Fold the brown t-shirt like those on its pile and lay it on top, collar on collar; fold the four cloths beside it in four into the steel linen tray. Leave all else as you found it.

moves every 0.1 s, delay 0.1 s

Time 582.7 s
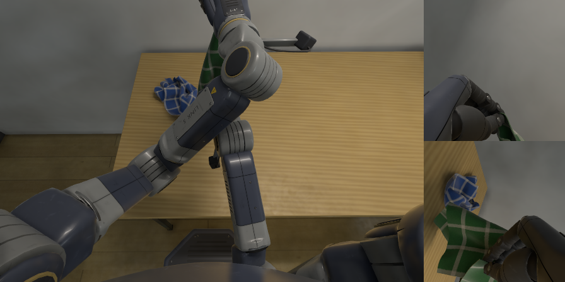C560 R501618352542553574413500549000t515539625i522548625m503548626r488547621l472549610e515623236 L502561366488561578515579441000t519451623i522442628m505459621r488453621l473452609e462609293 E500560

hold
hold
hold
hold
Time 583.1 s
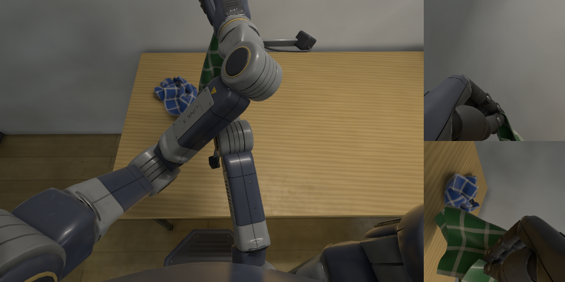C560 R501618352542553574413501549000t515539625i522548625m503548626r488547621l472549610e515623236 L502561366488561578515579441000t519451623i522442628m505459621r488453621l473452609e462609293 E500560

hold
hold
hold
hold
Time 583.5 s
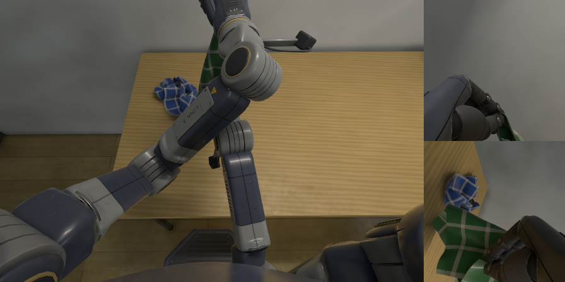C560 R501618352542553574413501549000t515539625i522548625m503548626r488547621l472549610e515623236 L502561366488561578515579441000t519451623i522442628m505459621r488453621l473452609e462609293 E500560

hold
hold
hold
hold
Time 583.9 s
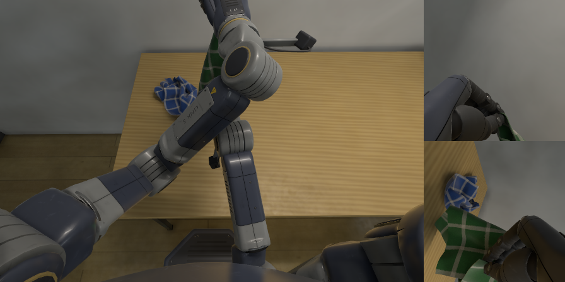C560 R501618352542553574413501549000t515539625i522548625m503548626r488547621l472549610e515623236 L502561366488561578515579441000t519451623i522442628m505459621r488453621l473452609e462609293 E500560

hold
hold
hold
hold
